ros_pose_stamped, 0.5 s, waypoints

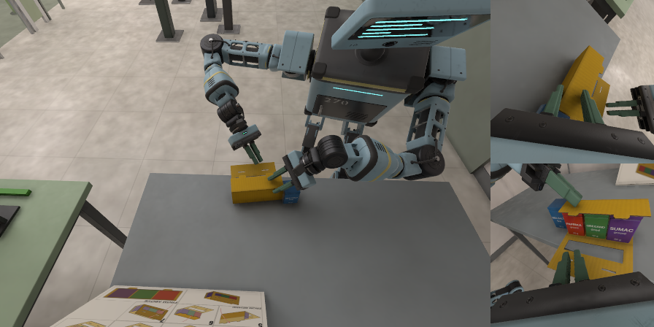R 455 -288 48, 54 68 -50, 78 -62 0, 9. L 563 -202 86, 26 -66 -70, -75 -59 29, 34. Base. Camera 989 -153 747, -57 -20 -79, -30 95 -2
right_pose: {position: {x: 0.4550, y: -0.2881, z: 0.0477}, orientation: {x: -0.779, y: -0.376, z: -0.451, w: 0.220}}
right_gripper: {position: 0.0089}
left_pose: {position: {x: 0.5630, y: -0.2019, z: 0.0857}, orientation: {x: 0.852, y: -0.354, z: 0.266, w: 0.278}}
left_gripper: {position: 0.0340}
base: {forward: 0.0000, left: 0.0000, turn_left: 0.000}

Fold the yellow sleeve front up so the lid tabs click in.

right_pose: {position: {x: 0.4050, y: -0.3117, z: -0.0026}, orientation: {x: -0.768, y: -0.376, z: -0.464, w: 0.232}}
right_gripper: {position: 0.0000}
left_pose: {position: {x: 0.5636, y: -0.2019, z: 0.0831}, orientation: {x: 0.853, y: -0.354, z: 0.265, w: 0.276}}
left_gripper: {position: 0.0338}
